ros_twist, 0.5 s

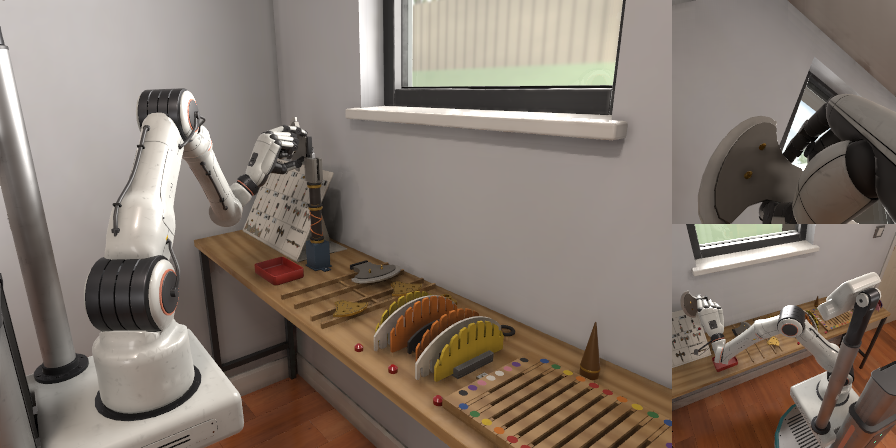R 646 474 360, 100 0 1, -1 0 100, 32, tips 22 31 176, 21 104 178, 9 64 89, -15 61 80, -31 59 72. Base. Camera -50 -785 555, 51 81 -29, 84 -55 -4

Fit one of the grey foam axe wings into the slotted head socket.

twist: {linear: {x: 0.000, y: -0.001, z: -0.015}, angular: {x: 0.00, y: 0.00, z: 0.00}}
gripper: {position: 0.016}
thumb: {thumb_x: 0.000, thumb_y: 0.000, thumb_z: 0.000}
index: {index_x: 0.000, index_y: 0.000, index_z: 0.000}
middle: {middle_x: 0.000, middle_y: 0.000, middle_z: 0.000}
ring: {ring_x: 0.000, ring_y: 0.000, ring_z: 0.000}
little: {little_x: 0.000, little_y: 0.000, little_z: 0.000}
cmd_vel: {linear: {x: 0.000, y: 0.000}, angular: {z: 0.000}}
